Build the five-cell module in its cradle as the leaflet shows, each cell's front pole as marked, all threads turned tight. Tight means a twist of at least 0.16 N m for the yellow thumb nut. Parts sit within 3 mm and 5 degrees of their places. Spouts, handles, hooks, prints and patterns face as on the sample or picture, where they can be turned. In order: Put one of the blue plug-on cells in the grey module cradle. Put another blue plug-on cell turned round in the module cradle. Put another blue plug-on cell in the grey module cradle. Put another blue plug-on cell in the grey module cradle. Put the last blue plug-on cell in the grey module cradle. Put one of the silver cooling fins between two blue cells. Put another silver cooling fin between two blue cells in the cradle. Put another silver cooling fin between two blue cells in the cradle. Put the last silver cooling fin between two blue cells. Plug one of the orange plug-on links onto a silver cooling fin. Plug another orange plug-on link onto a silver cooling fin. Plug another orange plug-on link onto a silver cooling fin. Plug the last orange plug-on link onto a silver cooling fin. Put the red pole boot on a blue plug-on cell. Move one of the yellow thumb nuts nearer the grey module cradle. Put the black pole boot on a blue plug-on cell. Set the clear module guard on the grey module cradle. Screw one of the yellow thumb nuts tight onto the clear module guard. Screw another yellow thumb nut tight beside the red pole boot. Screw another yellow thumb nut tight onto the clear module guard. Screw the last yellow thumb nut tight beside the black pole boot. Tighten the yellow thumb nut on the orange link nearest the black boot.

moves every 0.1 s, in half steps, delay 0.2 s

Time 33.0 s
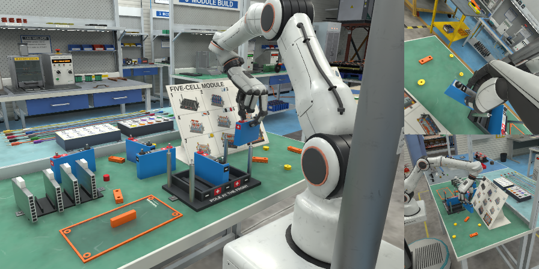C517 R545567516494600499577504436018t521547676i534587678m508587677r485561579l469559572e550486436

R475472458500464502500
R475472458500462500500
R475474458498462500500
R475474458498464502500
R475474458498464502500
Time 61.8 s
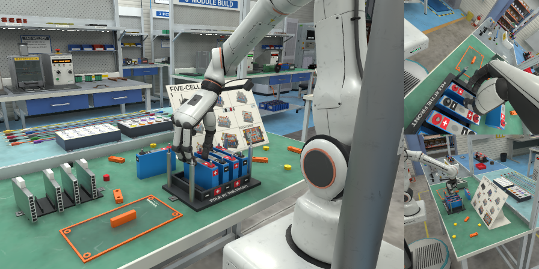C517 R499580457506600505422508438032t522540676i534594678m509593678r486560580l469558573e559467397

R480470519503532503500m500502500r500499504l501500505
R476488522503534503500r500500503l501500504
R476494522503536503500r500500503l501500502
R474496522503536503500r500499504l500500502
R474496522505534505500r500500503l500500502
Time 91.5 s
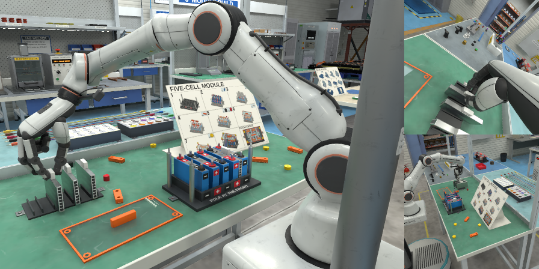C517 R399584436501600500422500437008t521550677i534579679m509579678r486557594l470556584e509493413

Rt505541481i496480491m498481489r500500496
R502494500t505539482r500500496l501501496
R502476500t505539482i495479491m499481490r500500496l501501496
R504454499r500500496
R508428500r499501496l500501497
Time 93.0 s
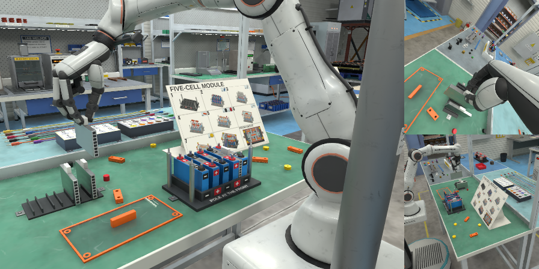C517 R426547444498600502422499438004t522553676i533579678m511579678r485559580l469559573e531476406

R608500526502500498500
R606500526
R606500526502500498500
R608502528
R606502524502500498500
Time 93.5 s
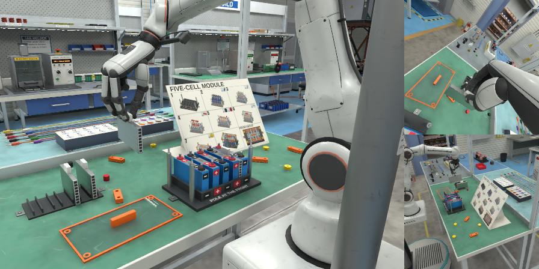C517 R454547451496600504422499438004t521553676i533579678m506578678r486561580l469560572e548469400

R606502526
R606502526502502498500
R606502526
R606502526502500498500t505538483
R606502526502500498500
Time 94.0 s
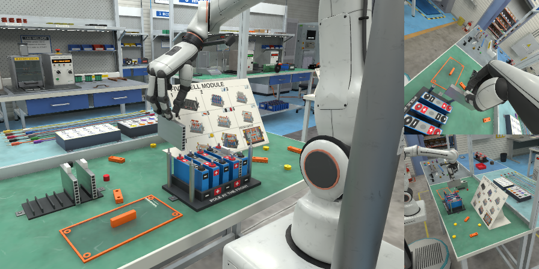C517 R485548459495600506421499439004t521553676i533579678m506578678r486561580l469560572e561465391

R606504526
R595508524502500498500
R582518519
R550526512
R522528506
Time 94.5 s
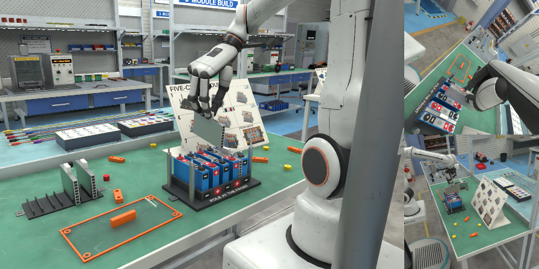C517 R509549466493599507421499439004t521553676i533579678m506578678r486561580l469560572e564465388

R504520501
R502506500
Rt504538483
hold
hold
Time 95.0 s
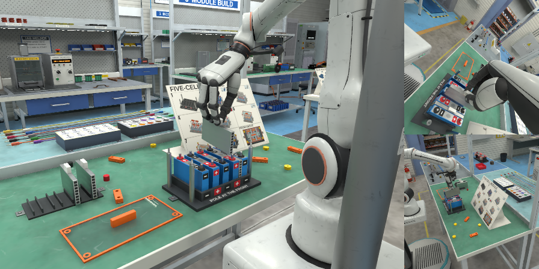C517 R514554467495600507421500439004t521553676i533579678m506578678r486561580l469560572e565465390

hold
hold
R498500498
hold
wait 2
R504502499497496505500
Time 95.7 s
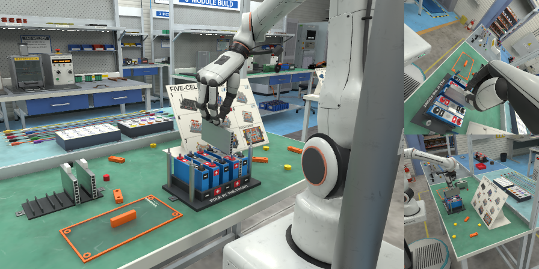C517 R513554467495600507421500439004t520553676i533579678m506578678r486561580l469560572e565465390

R506508501496492509500
R506524501
R502540498498498502500
R500552498t503538483i496478490m501480489
R502556500
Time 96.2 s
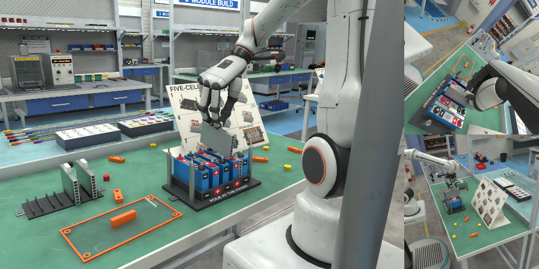C517 R514558467491599505423496436004t520553676i533579678m506578678r486561580l469560572e564465392

R502552500
R502546498
R502534498
R502524498
R505518495
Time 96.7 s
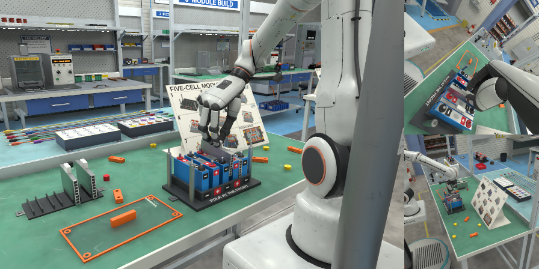C517 R514572467491599504423496436004t520553676i533579678m507579678r486561580l469560572e563466398

R506518490500500500500
R503516497498500498500
R497516505495500495500
R492516510492500492500
R490514512490500492500
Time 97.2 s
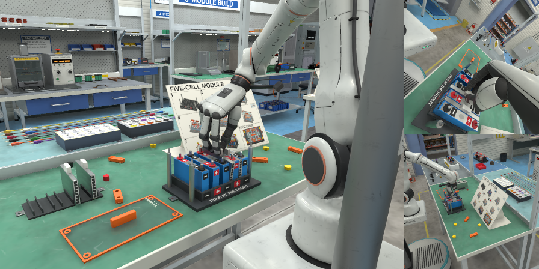C517 R514578466492600503423495436004t520553676i533579678m507579678r486561580l469560572e563467400

R493508508
hold
hold
R502500498t501529489i497483494m501485492
R502498500t500510497i499494498m500495498
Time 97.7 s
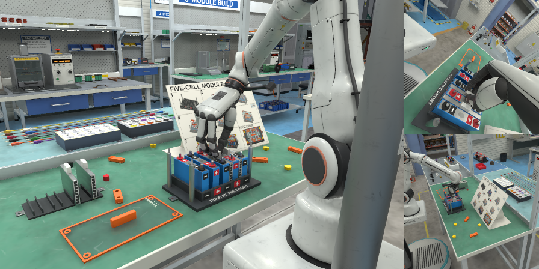C517 R513580468496600498423496437004t520553676i533579678m507579678r486561580l469560572e560469407

Rt500499500i500501500m499500500
R502498500500500500500t500499500i500501500m498501500
Rt500499500i500502500m499502500
Rt500498499i500502499m500502499
R502498498t500495499i500506499m500506499r500499502l500499502
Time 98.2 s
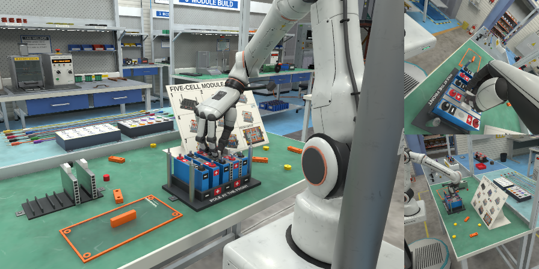C517 R513580468496600498423496437009t520550676i533580678m507581678r486561580l469560572e560469406

Rt501494500i500506500m501506500l500500504
Rt501496501m502505500r500497508l500498505
Rr500498506l501497508
Rt501499501m501500500r500499504
R500488500r500500503l501500504
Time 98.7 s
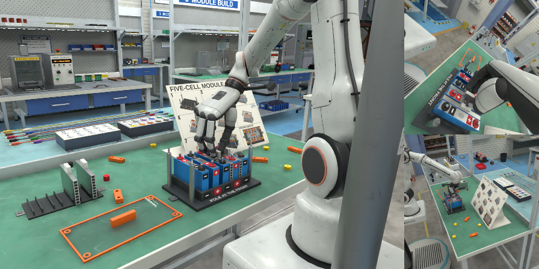C517 R513580468496600498423496437020t521546676i533587678m508587678r486558585l468558577e560469406

R500470500t501499501r500500503l501500502
R489450496t500495500i500504500m500504500l501500502
R467434491t500496500r500500503
R440440487t500497500r500500503l501499502
R414468482r500500503
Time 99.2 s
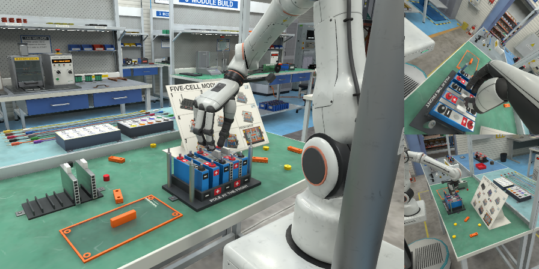C517 R511572468496600498423496437025t521543677i533589678m509589678r486558590l470556583e561468404

R402490481500502500500r500499502
R397498479
R397500478
R399502479500502502500
R397502479500502502500
